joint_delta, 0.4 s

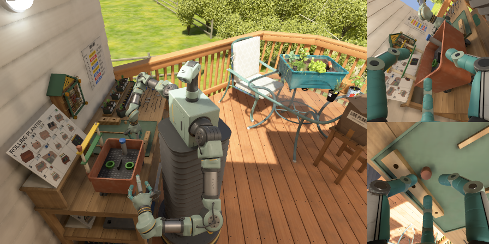R joints 62 80 -100 129 -142 76 -56, 280 -382 892, -1 0 -100, 2 -100 0, 42, tips 0 -29 147, 25 15 147, -25 14 146. L joints 17 44 -21 97 -72 92 130, 390 154 1077, -11 -99 0, -86 10 -50, 67, tips 0 42 146, 36 -21 147, -36 -21 146. Torso joints 488. Base. Camera 478 867 1999, -34 -72 -61, -91 42 1

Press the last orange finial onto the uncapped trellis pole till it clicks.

R473486491485479470519500t500501500i500500500m500501500 L500500500500500500500501i500500500m500500500 B500500500
